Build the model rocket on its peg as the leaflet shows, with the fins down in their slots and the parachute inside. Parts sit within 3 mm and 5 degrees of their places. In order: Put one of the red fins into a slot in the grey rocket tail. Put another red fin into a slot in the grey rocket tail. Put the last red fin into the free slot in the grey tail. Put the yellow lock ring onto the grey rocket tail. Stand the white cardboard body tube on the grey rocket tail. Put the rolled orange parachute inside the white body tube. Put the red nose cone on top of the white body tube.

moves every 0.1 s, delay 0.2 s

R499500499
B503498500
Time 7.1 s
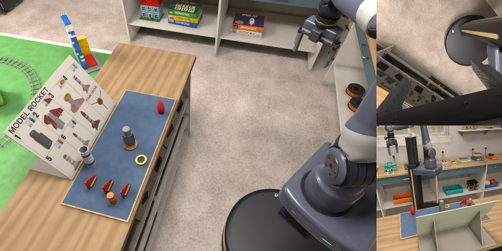C552 R607652445500600500566500425110e610573363

B511492500
B521484500
B532476500
B540471500
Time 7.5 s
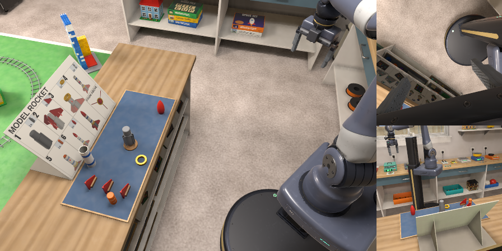C552 R602652444500600500566500425110e604573362

B545467499
B548464499
B550462500
B548464500
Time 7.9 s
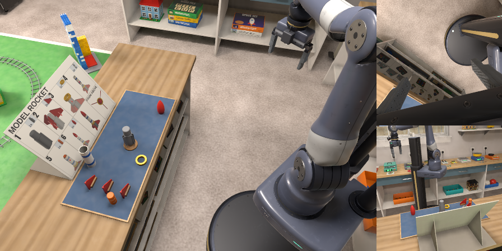C552 R578652442500600500566500425110e581573360

B543468500
B538472500
B529479500
B519486500
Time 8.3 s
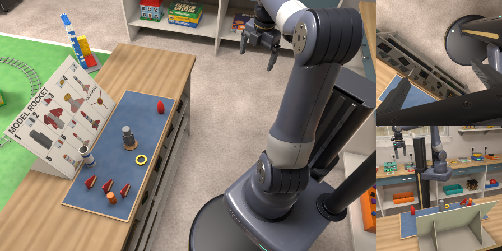C552 R553652440500600500566500425110e557573358

hold
R502499500
hold
hold
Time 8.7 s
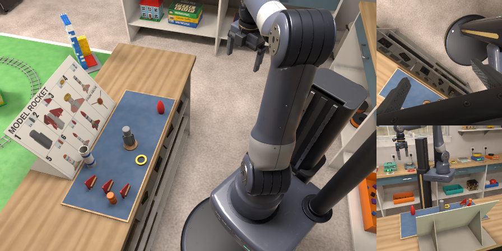C552 R548652439500600500566500425110e551573357

hold
R495501496500502500497
R488503491500504500489
R478507483500509500500
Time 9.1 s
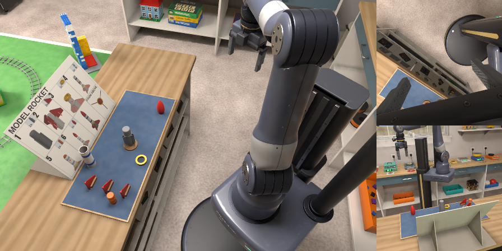C552 R548652439500600500565500424109e551573357

R469511476500514500488
R461514470500519500500
R455517466500523500488
R454518465500525500500
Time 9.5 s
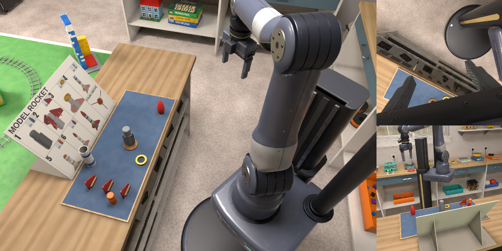C552 R535657429500600500549500413088e549572350

R454518465500527500488
R454518465500529500500
R453519465500531501487
R454520466499532501500
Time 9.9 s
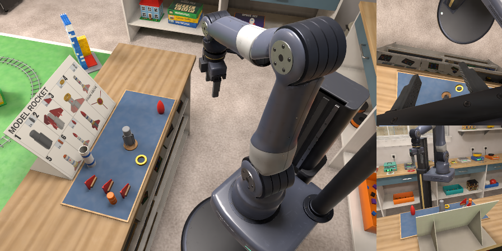C552 R515665414501600501510500401067e548571345

R454521466499533501487
R454521466500533500500
R454522465500534500488
R455523466500534501500
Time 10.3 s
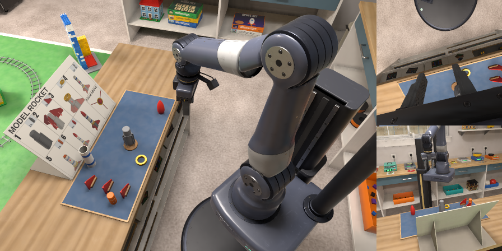C552 R495674400501600500462501407045e543572346

R456523467500533501494
R455524467499533501500
R454526467499534501500
R457527468500532501500
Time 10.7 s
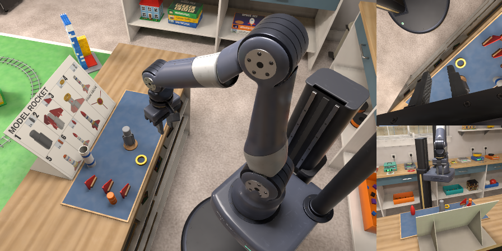C552 R476684385501600500422501437030e532574350

R457529468500531501500
R458532469500530501500
R459535470500529501500
R462538472500526501500
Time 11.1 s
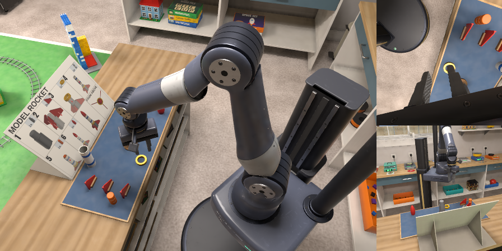C552 R457697371501600500402501480030e514580351

R466540476500524501500
R473542481500521501500
R482540487499516501500
R491531494499510501500
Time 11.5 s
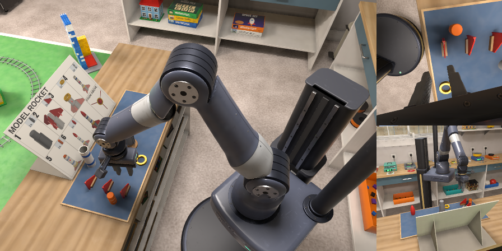C552 R443714361501600501401501516030e496591349

R497519498500505501500
R500509500
hold
R501499500500500500500
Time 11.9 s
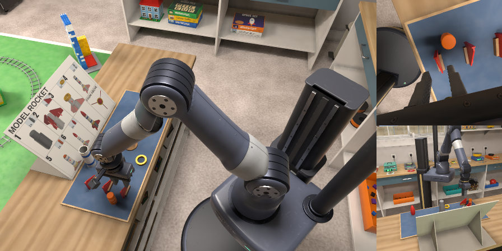C552 R440723359500600500403500525030e489597349

hold
R500500500
R500504500
R501509499500500500494
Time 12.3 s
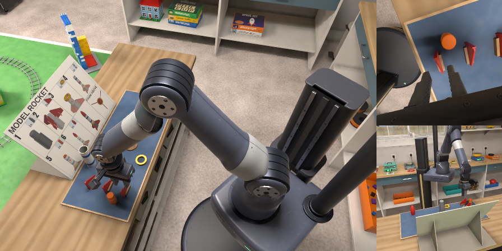C552 R440723359500600500403500525030e489597349

R502518499
R501524499500500500495
R501523500
R500518500
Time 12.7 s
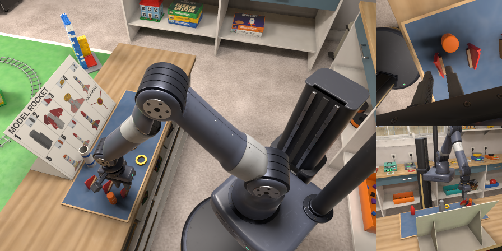C552 R441731359500600500403500525021e485601350

R500512500
R501507500
R501503500
hold
